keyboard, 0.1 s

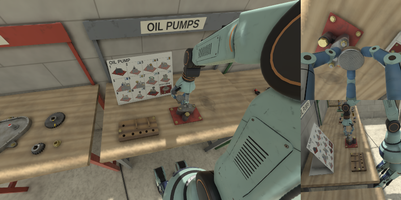R 174 483 385, -1 100 0, -18 0 98, 44, tips 0 -30 146, 26 15 146, -26 16 146. Base. Camera 633, 0 79 61, 100 0 0

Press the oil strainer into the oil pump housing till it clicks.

> d14 f4 w5 x15
